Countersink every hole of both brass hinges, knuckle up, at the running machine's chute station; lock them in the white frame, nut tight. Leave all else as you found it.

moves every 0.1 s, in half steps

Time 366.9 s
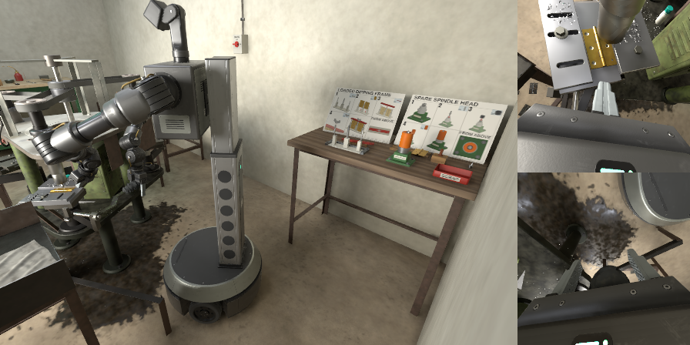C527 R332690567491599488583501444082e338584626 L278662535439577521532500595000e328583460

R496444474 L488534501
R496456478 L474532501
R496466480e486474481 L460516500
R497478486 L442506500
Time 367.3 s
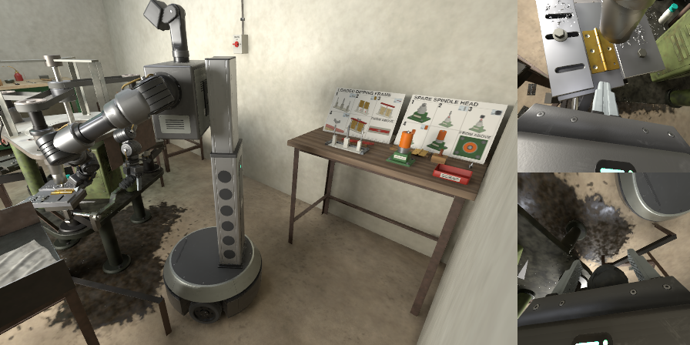C527 R331679562491599488583501444082e334577623 L273668535439577521532500595000e329584463

R497486488 L436508498
R497490492 L445512497
R500494496 L468514499
L486518499
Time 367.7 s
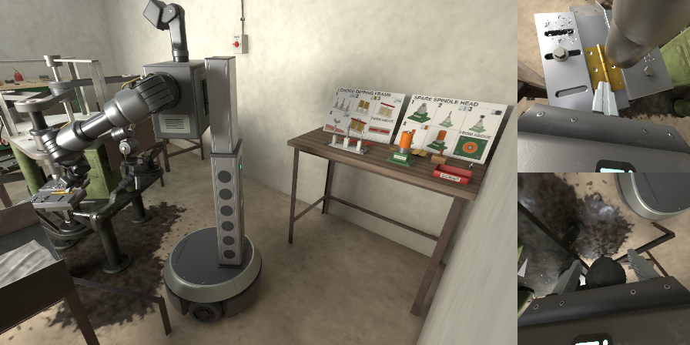C527 R330677561492599488583500444082e334576622 L262670535439577521532500595000e328584469

L496520500
L498514500
L498506498
L489506495
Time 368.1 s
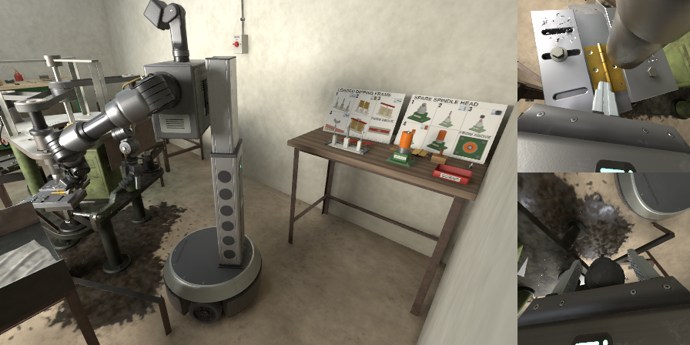C527 R331677561492599488583501444082e334576622 L262672535439576521532500595000e329585470

L477506492
L467506491
L465506491
L465506491
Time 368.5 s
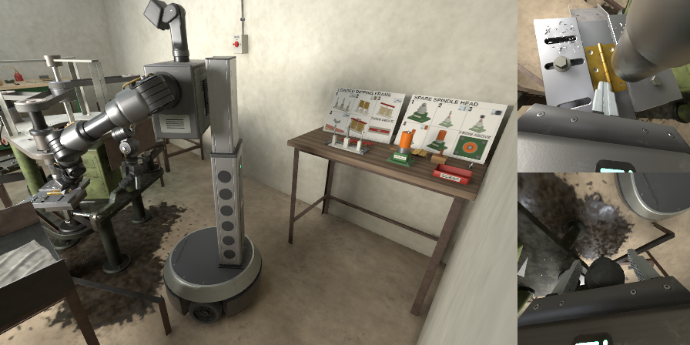C527 R331677561492599488583501444082e334576622 L256672534439577521532500595000e328585473

L469506491
L481506492
hold
hold
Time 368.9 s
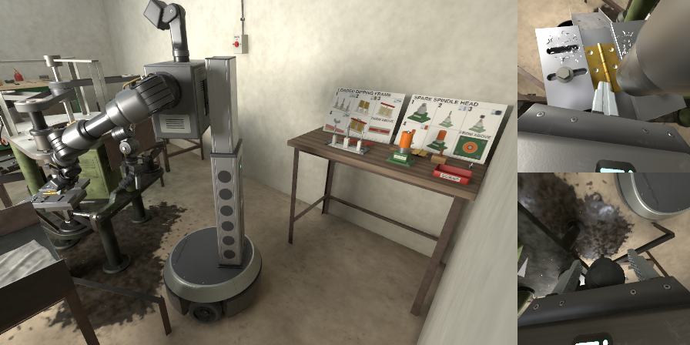C527 R331677561492599488583501444082e334576622 L253672533439577521532499595000e328585476

hold
hold
hold
hold
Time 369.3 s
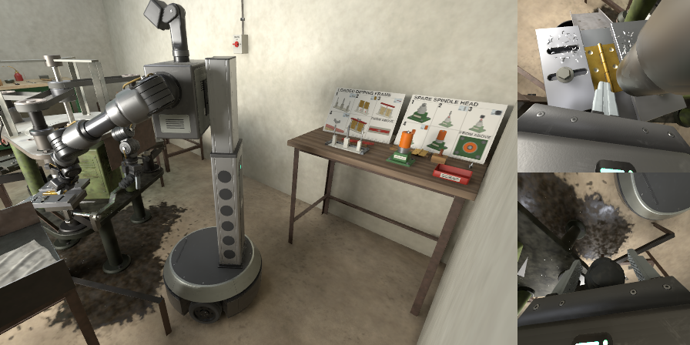C527 R331677561492599488583501444082e334576622 L252672533439576521532499595000e328585476

hold
hold
hold
hold
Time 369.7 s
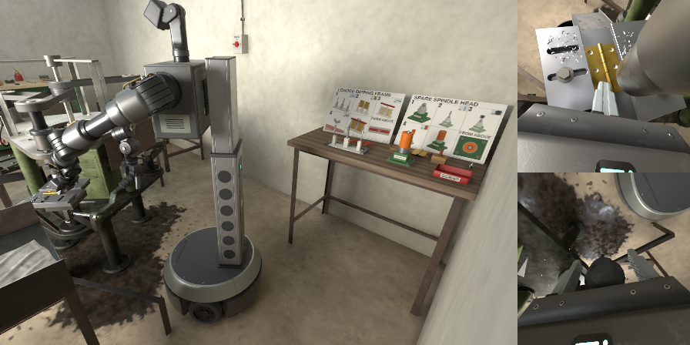C527 R331677561492599488583501444082e334576622 L252672533439576521532499595000e328585476

hold
hold
hold
hold
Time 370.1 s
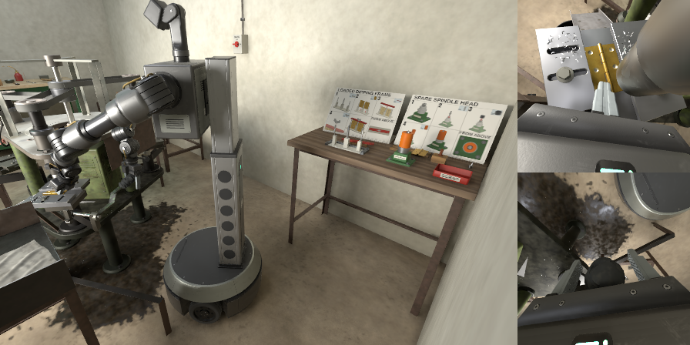C527 R331677561492599488583501444082e334576622 L252672533439576521532499595000e328585476

hold
L498494496
L502484496
L522482502
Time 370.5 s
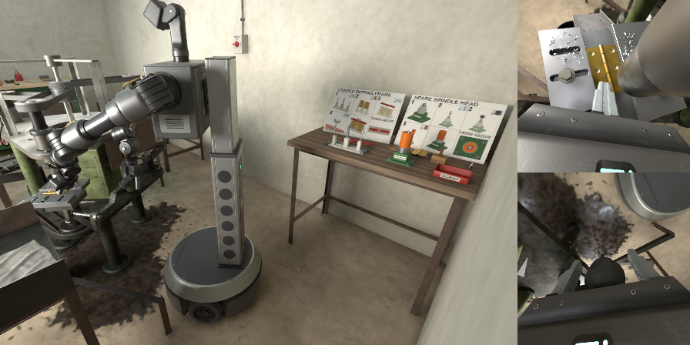C527 R330677561492599488583500444082e334576621 L252670532439577521532500595000e328584475

L553488505
L579492508
L593490509e502498454
L591492509
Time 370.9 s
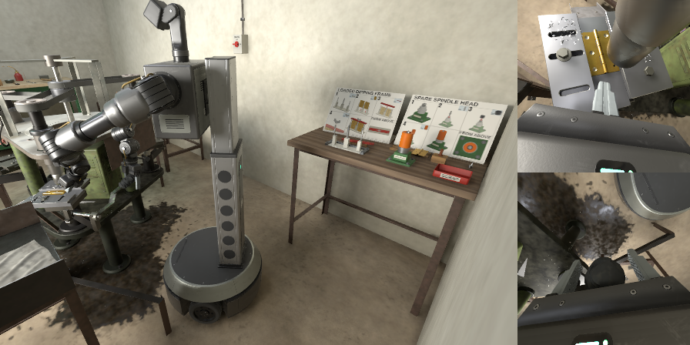C527 R330677561492599488583500444082e334576622 L266668534439577521532500595000e328583466

L577490509
L551478505
L528466501
L508472499
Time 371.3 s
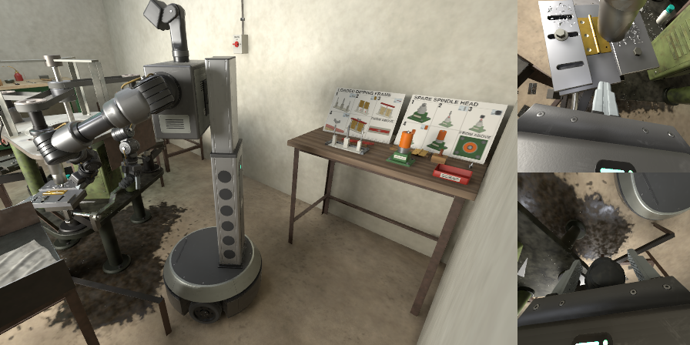C527 R330677561492599488583500444082e333576622 L277664535439576521532500595000e328583461

hold
hold
hold
hold
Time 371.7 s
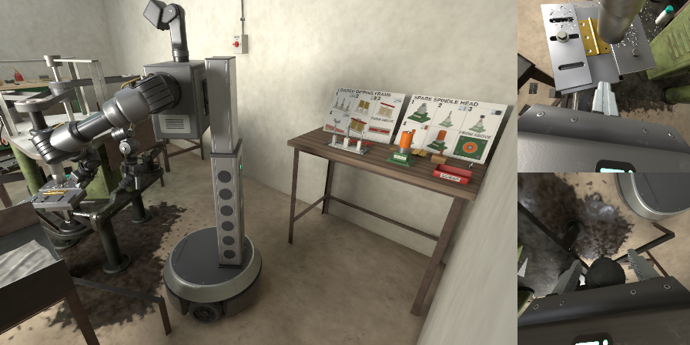C527 R330677561492599488583500444082e334576622 L277663535439577521532500595000e328582460

hold
hold
hold
hold
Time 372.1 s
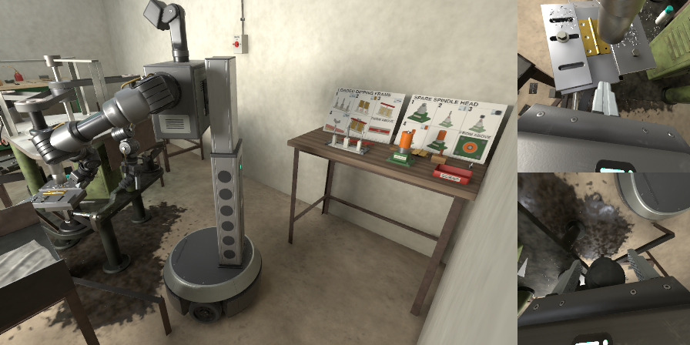C527 R330677561492599488583500444082e334576622 L277662535439577521532500595000e328582460

hold
hold
hold
hold
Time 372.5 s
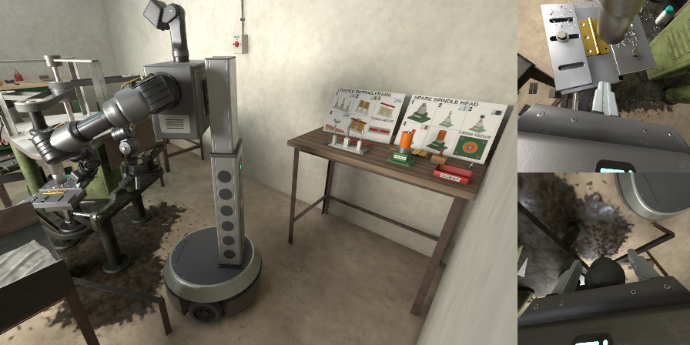C527 R330677561492599488583500444082e334576622 L277662535439577521532500595000e328582460

hold
hold
hold
R501512506
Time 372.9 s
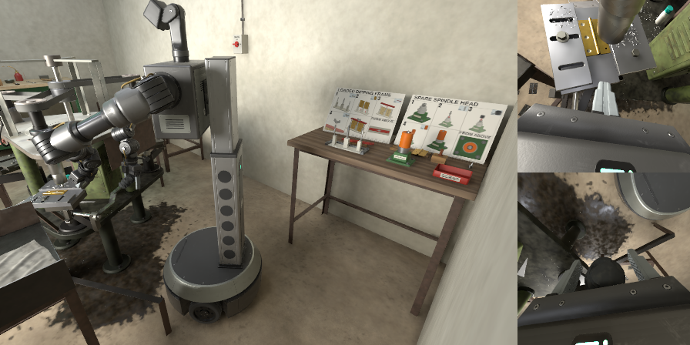C527 R330677561492599488583500444082e334576622 L277662535439577521532500595000e328582460

R503526514
R506544524
R507560533
R507574535
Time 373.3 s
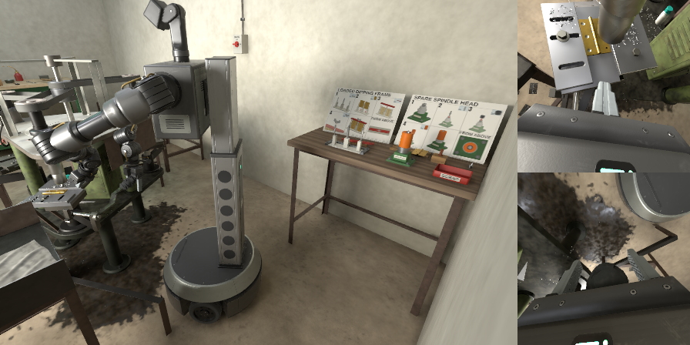C527 R331684564492599489583501444082e336580624 L278662535439577521532500595000e328582460

R507576531e523542510
R506574525
R504572520
R504566516
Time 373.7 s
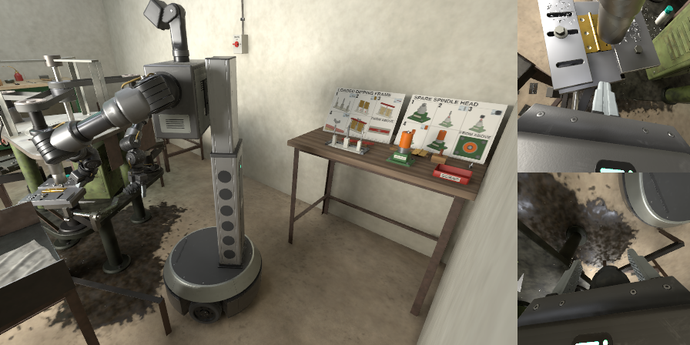C527 R332696569492599489583500444082e340587625 L278662535439577521532500595000e328582461

R503558512
R503544508
R502532504
R502522502
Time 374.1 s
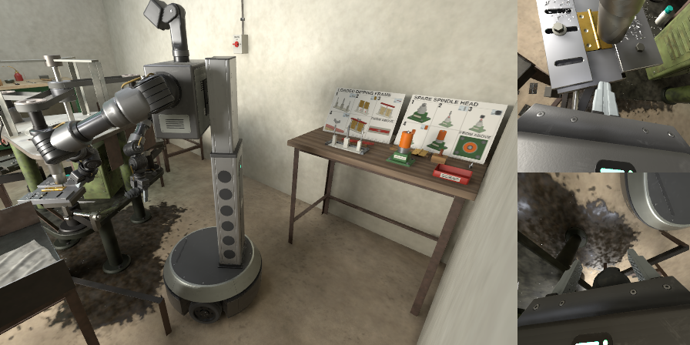C527 R332704571492599488583500444082e342592624 L278662535439577521532500595000e328582461

R502520502
R502522502
R502522502
R502522502
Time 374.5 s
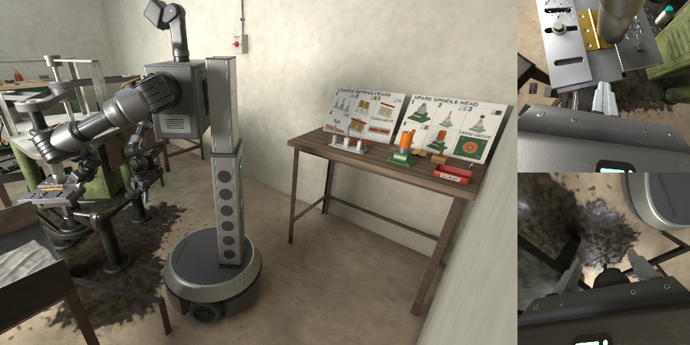C527 R332706571492599488583500444082e343593624 L278662535439577521532500595000e328582461

R502522502
R502524502
R502526502
R502528502e502512484
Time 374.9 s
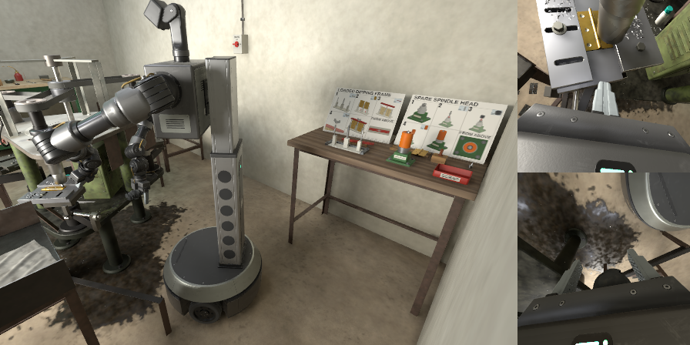C527 R332708571492599488583500444082e344595624 L278662535439577521532500595000e328582461

R502528502e502512482
Re505514485
hold
hold
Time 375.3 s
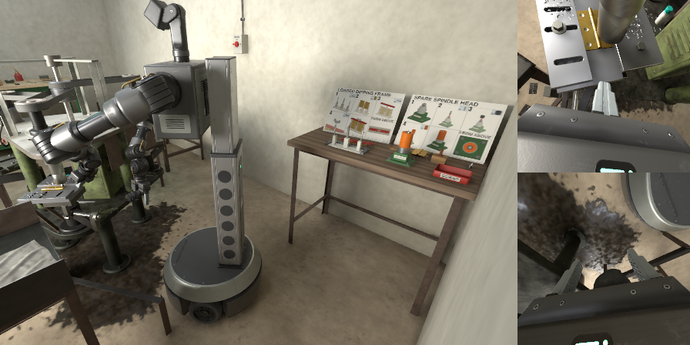C527 R332709571492599488583500444082e344595623 L278662535439577521532500595000e328582461

hold
hold
hold
hold
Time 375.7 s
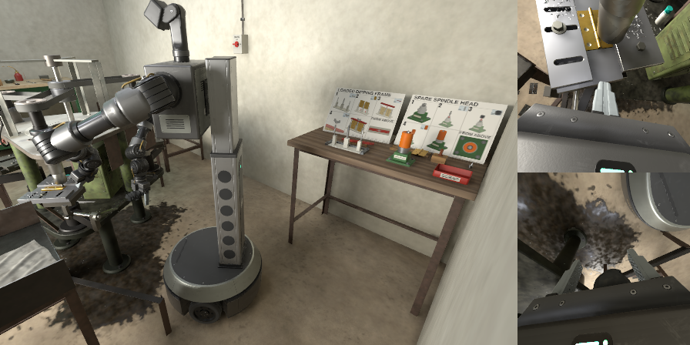C527 R332709571491599488583500444082e344595623 L278662535439577521532500595000e328582461

hold
hold
R502510500
R502500500
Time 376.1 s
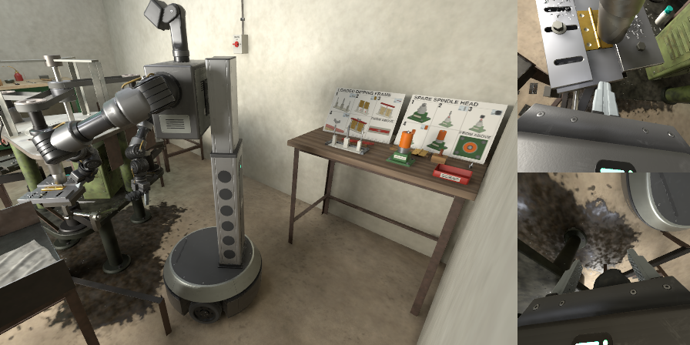C527 R332709571492599488583500444082e344595623 L278662535439577521532500595000e328582460

R500486498
R500470496
R499450492
R499436488e476460504
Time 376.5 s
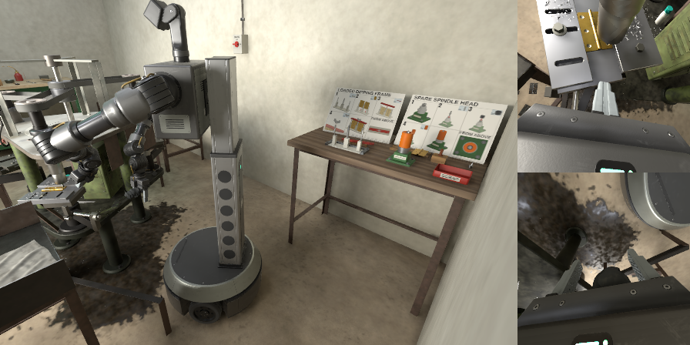C527 R332702570491599488583500444082e342591625 L278662535439577521532500595000e328582460

R498430482
R496430478 L500504500
R496436476 L496518500
R496444476 L488534501
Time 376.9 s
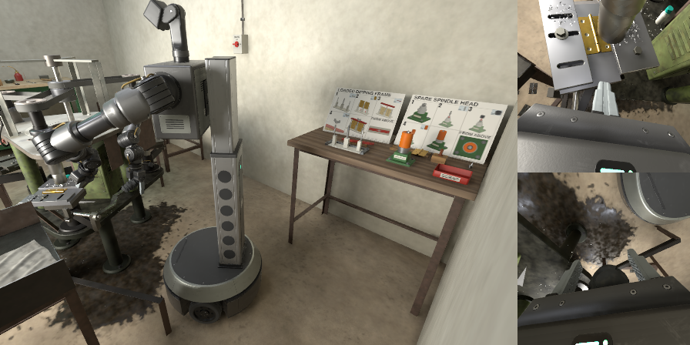C527 R331687566491599488583501444082e337582625 L277663535439577521532500595000e328583461

R496458478 L470530499
R496468480e486476481 L449518497
R496478484 L425508495
R497480488 L413508492
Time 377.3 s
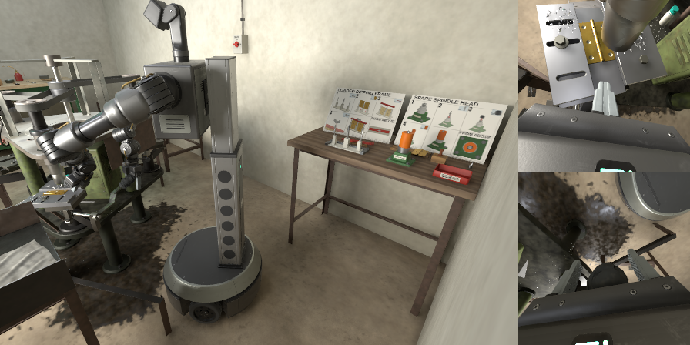C527 R331679562491599489583501444082e334576622 L268668535439577521532500595000e328584465

R499470492 L415506492
R500452498 L431504495
R503430506 L455508496
R505412510500498500500e483434516 L476514496
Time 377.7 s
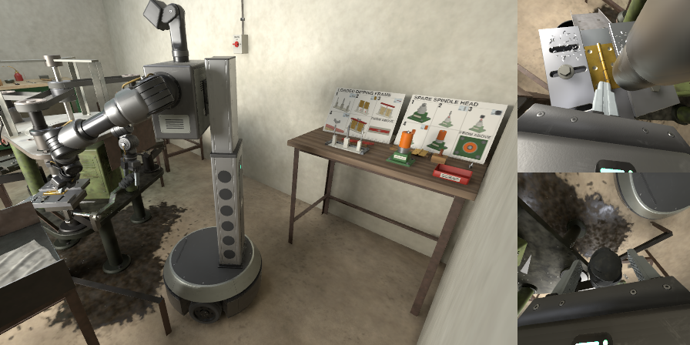C527 R331670561492599488583501444082e332571623 L254669533439577521532500595000e327583473

R504408524500492500500 L492520499
R506414542500484498500 L496518498
R506434566502476498500 L500512500
R508456584502470498500 L504510500
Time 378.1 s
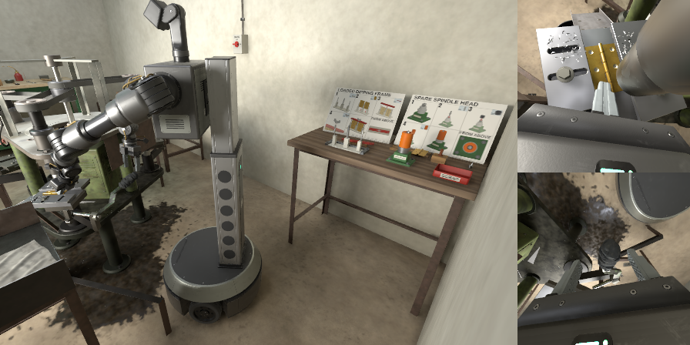C527 R332653569493599488588500453082e331557632 L253672533439576521532500595000e328585476

R506476588500466500500 L518510500
R506484582500468500500 L534510503
R504488564500474500500e528478560 L551510505
R504492542500482498500 L557510505
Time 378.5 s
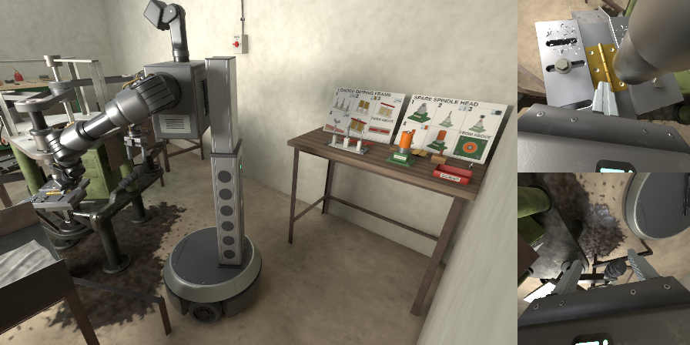C527 R333649585495599486596501472082e337552649 L258672534438576521532500595000e328585472

R502496520 L557510505
R501500508 L557510505
L553510505
L545510504
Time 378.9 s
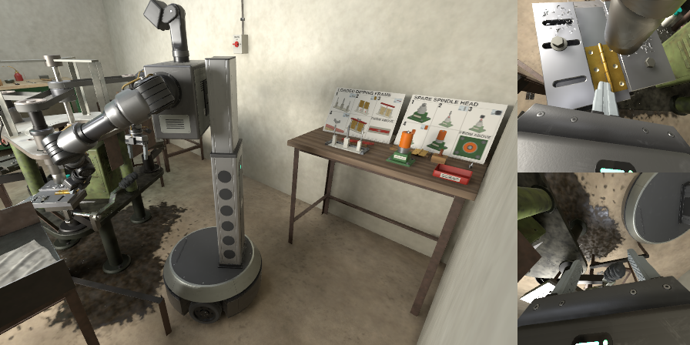C527 R333648588497599486597500476082e339551651 L268672535438576521532500595000e329586467

L528510503
R498500500 L514508503
L498496500
L484484498
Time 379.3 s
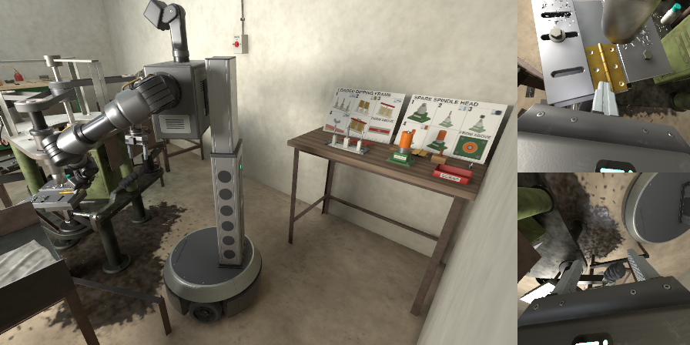C527 R333648588497599486597500476082e339551651 L271672535439576521532500595000e329586466

R500500500 L455480494
L435490492
L441502496
L459510496
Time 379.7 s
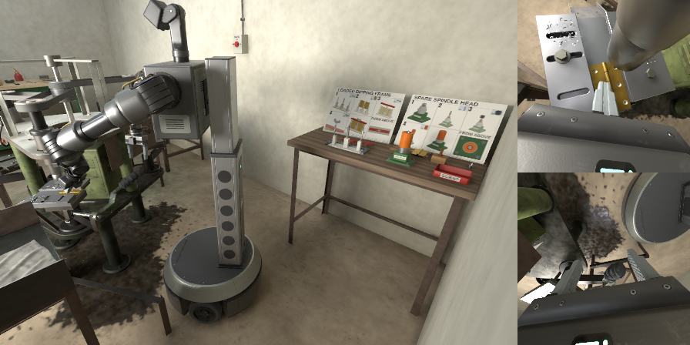C527 R333648588497599486597500476082e339551651 L260670534439577521532500595000e328584469

L482516498
L492518497
L498512500
hold
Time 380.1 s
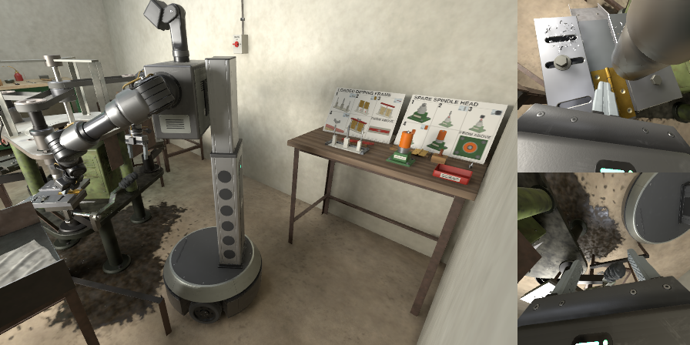C527 R333648588496599486597500476082e339551651 L258672534439576521532500595000e329586472

hold
hold
hold
hold
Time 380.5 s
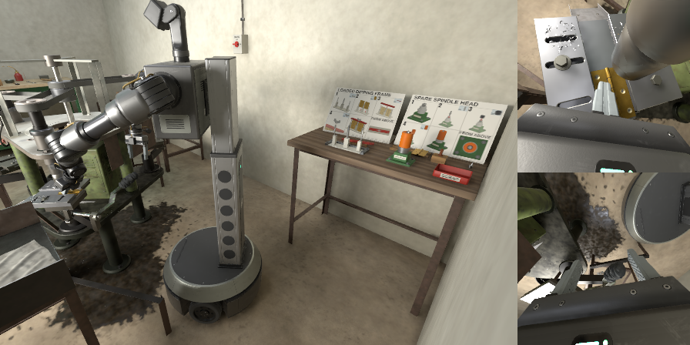C527 R333648588497599486597500476082e339551651 L258672534439576521532500595000e329586472

hold
hold
hold
hold
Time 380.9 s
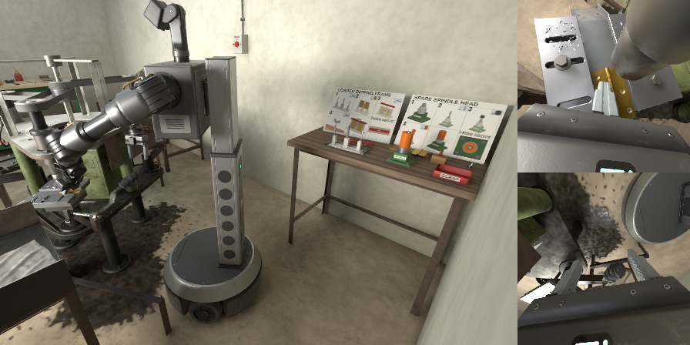C527 R333648588497599486597500476082e339551651 L258672534439576521532500595000e329586472

hold
hold
hold
hold
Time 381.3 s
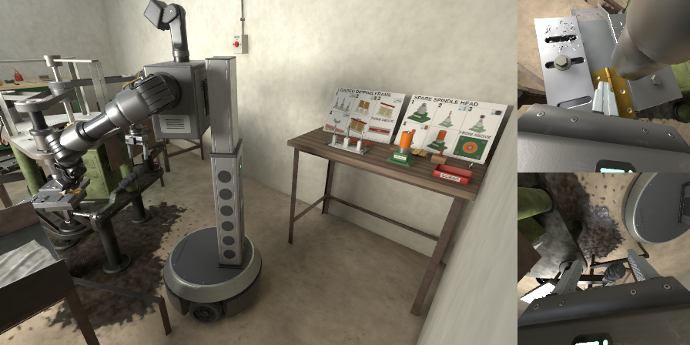C527 R333648588496599486597500476082e339551651 L258672534439576521532500595000e329586472

hold
hold
L512510501
L524508502
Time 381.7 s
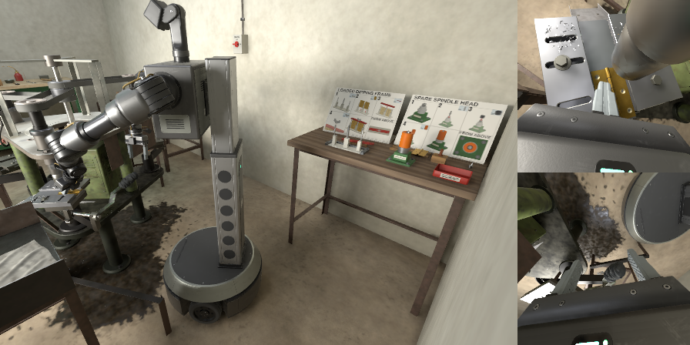C527 R333648588497599486597500476082e339551651 L258672534439576521532500595000e329586472

L539510504
L542510502
L538510502e501500488
L532510503
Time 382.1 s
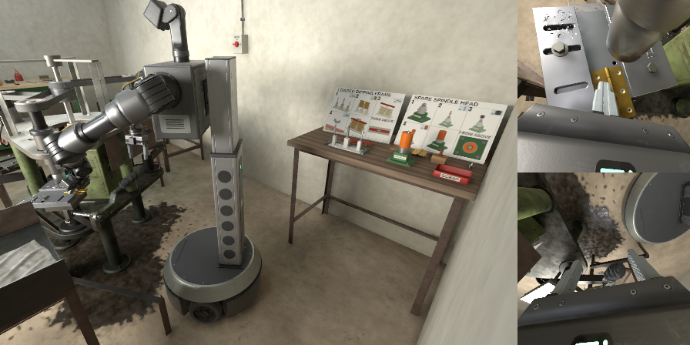C527 R333648588497599486597500476082e339551651 L264672534438576521532500595000e329586468

L522510502
hold
hold
hold
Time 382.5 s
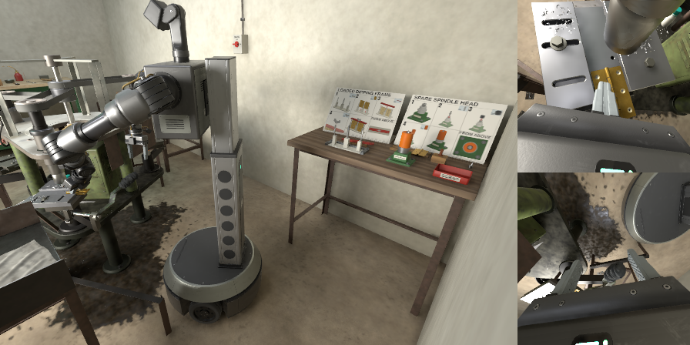C527 R333648588497599486597500476082e339551651 L267672535438576521532500595000e329586467

hold
hold
hold
hold
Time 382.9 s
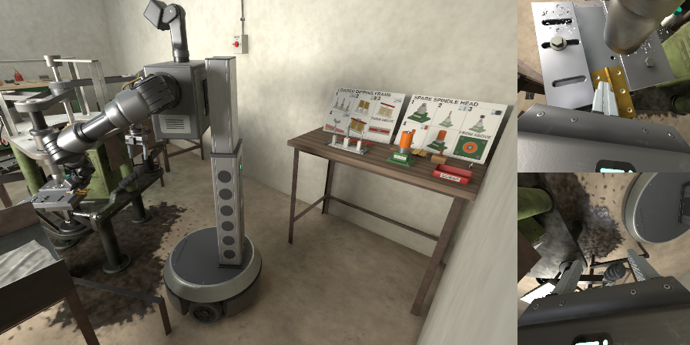C527 R333648588497599486597500476082e339551651 L267672535438576521532500595000e329586467

hold
hold
hold
hold
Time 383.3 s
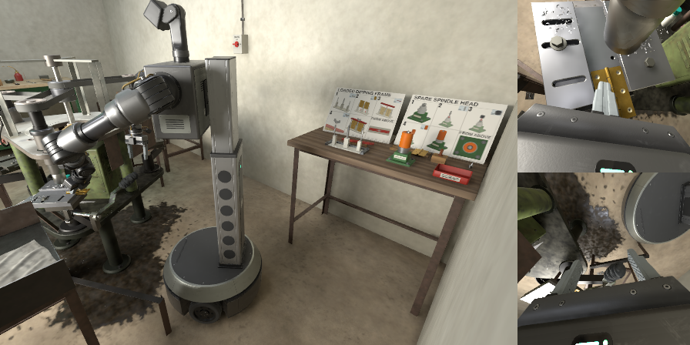C527 R333648588497599486597500476082e339551651 L267672535438576521532500595000e329586467

hold
hold
hold
L512490499
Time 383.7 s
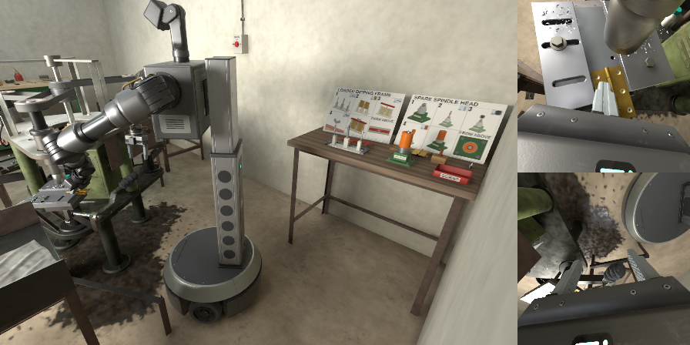C527 R333648588497599486597500476082e339551651 L267672535438576521532500595000e329586467

L520476500498498498540
L527470507500486498540
L538478514500472498540
L544490518500464496540
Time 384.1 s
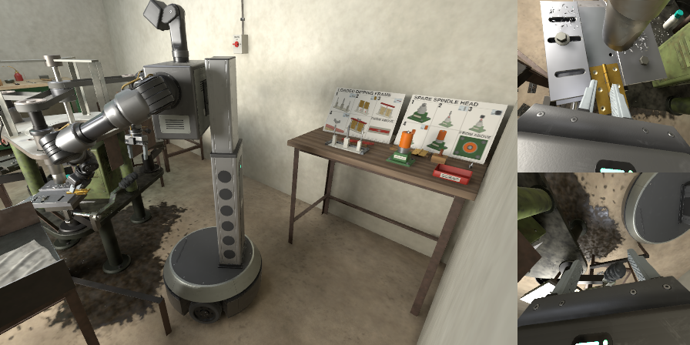C527 R333648588497599486597500476082e339551651 L272667536438577515523500597032e329586467

L544496518500460496540
L542500516500462496530
L540500516498464498500
L531500513498470498500
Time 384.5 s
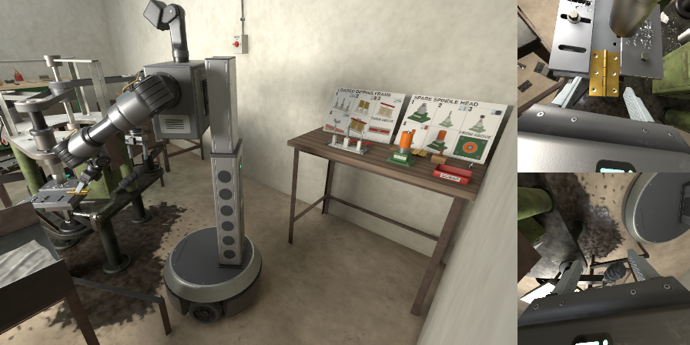C527 R333648588497599486597500476082e339551651 L279667539438578501501499600077e333593475

L525502510500478498500
L512502503
L504500502500496500500
hold
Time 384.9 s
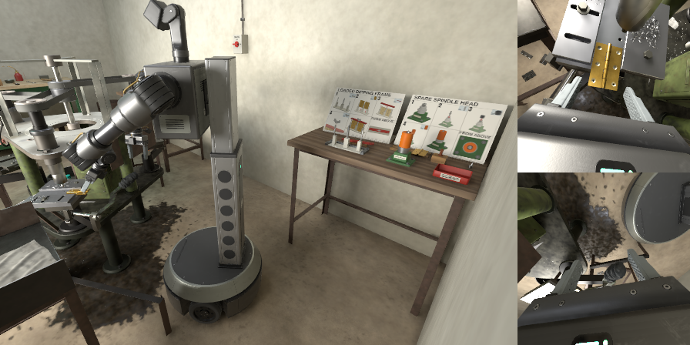C527 R333648588497599486597500476082e339551651 L283667540439579493488500599077e336597480

hold
hold
hold
hold
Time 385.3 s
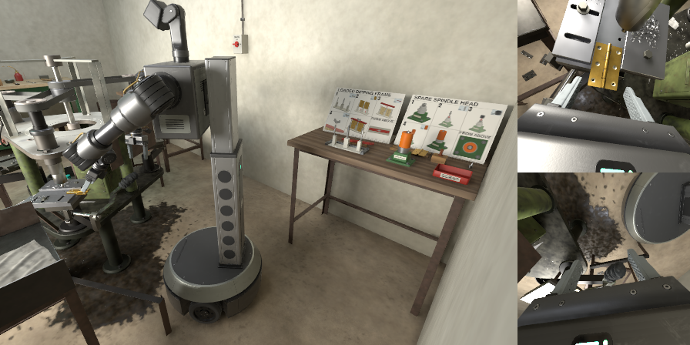C527 R333648588497599486597500476082e339551651 L283667541439579493488500599077e336597480

hold
hold
hold
hold
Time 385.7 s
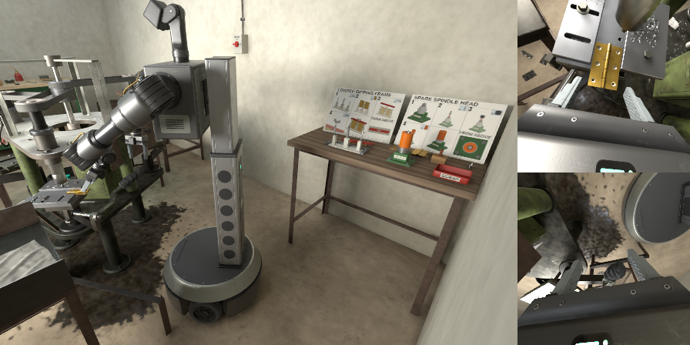C527 R333648588497599486597500476082e339551651 L283667541439579493488500599077e336597480

hold
hold
hold
hold
